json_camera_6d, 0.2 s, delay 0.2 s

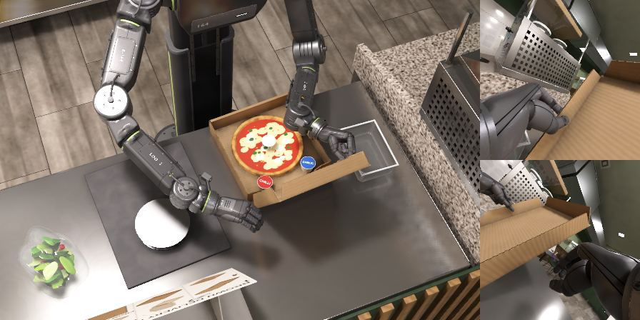R 39 158 1787, 59 56 58, 76 -14 -63, 12, tips 13 27 105, 18 52 106, 4 52 105, -10 52 103, -23 54 92. L 295 3 1862, 27 92 -27, -93 32 18, 0, tips 14 -33 103, 14 -44 106, 5 -38 52, -9 -36 47, -18 -35 43. Base. Camera 1736, 2 -53 -85
{"right": {"position": [0.039, 0.158, 1.787], "rotation": [0.274, -0.815, 0.511, 0.762, -0.140, -0.632], "gripper": 0.012, "thumb": [0.013, 0.027, 0.105], "index": [0.018, 0.052, 0.106], "middle": [0.004, 0.052, 0.105], "ring": [-0.010, 0.052, 0.103], "little": [-0.023, 0.054, 0.092]}, "left": {"position": [0.295, 0.003, 1.862], "rotation": [-0.257, -0.205, -0.944, -0.928, 0.325, 0.182], "gripper": 0.000, "thumb": [0.014, -0.033, 0.103], "index": [0.014, -0.044, 0.106], "middle": [0.005, -0.038, 0.052], "ring": [-0.009, -0.036, 0.047], "little": [-0.018, -0.035, 0.043]}, "base": [0.000, 0.000, 0.000]}

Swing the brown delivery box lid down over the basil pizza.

{"right": {"position": [0.095, 0.189, 1.821], "rotation": [0.150, -0.837, 0.526, 0.837, -0.175, -0.518], "gripper": 0.012, "thumb": [0.013, 0.027, 0.105], "index": [0.017, 0.052, 0.106], "middle": [0.004, 0.051, 0.105], "ring": [-0.010, 0.052, 0.103], "little": [-0.023, 0.054, 0.092]}, "left": {"position": [0.294, 0.003, 1.861], "rotation": [-0.258, -0.207, -0.944, -0.928, 0.325, 0.183], "gripper": 0.000, "thumb": [0.012, -0.052, 0.095], "index": [0.018, -0.022, 0.096], "middle": [0.005, -0.038, 0.052], "ring": [-0.009, -0.036, 0.046], "little": [-0.018, -0.035, 0.043]}, "base": [0.000, 0.000, 0.000]}
